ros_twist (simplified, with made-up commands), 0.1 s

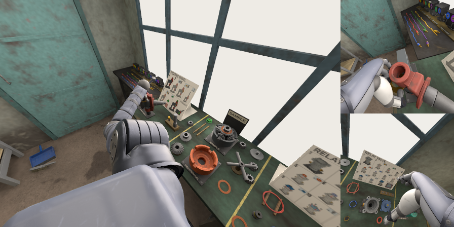R 500 -166 473, 0 0 -100, 100 0 0, 96, tips 15 -12 123, 21 106 124, 4 106 125, -13 107 122, -28 104 102. L 164 822 164, 21 10 -97, 51 -86 2, 30, tips 17 -16 108, 16 -78 108, 6 -45 63, -10 -44 56, -22 -42 51. Base. Head 68 43. Camera 81 77 695, 28 68 -68, 93 -38 0

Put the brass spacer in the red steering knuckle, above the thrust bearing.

right_twist: {linear: {x: 0.000, y: 0.000, z: 0.000}, angular: {x: 0.00, y: 0.00, z: 0.00}}
right_gripper: {position: 0.096}
right_thumb: {thumb_x: 0.000, thumb_y: 0.000, thumb_z: 0.000}
right_index: {index_x: 0.000, index_y: 0.000, index_z: 0.000}
right_middle: {middle_x: 0.000, middle_y: 0.000, middle_z: 0.000}
right_ring: {ring_x: 0.000, ring_y: 0.000, ring_z: 0.000}
right_little: {little_x: 0.000, little_y: 0.000, little_z: 0.000}
left_twist: {linear: {x: 0.000, y: 0.000, z: 0.000}, angular: {x: 0.00, y: 0.00, z: 0.00}}
left_gripper: {position: 0.015}
left_thumb: {thumb_x: 0.000, thumb_y: 0.000, thumb_z: 0.000}
left_index: {index_x: 0.000, index_y: 0.000, index_z: 0.000}
left_middle: {middle_x: 0.000, middle_y: 0.000, middle_z: 0.000}
left_ring: {ring_x: 0.000, ring_y: 0.000, ring_z: 0.000}
left_little: {little_x: 0.000, little_y: 0.000, little_z: 0.000}
cmd_vel: {linear: {x: 0.000, y: 0.000}, angular: {z: 0.00}}
head: {pan: 0.00, tilt: 0.00}
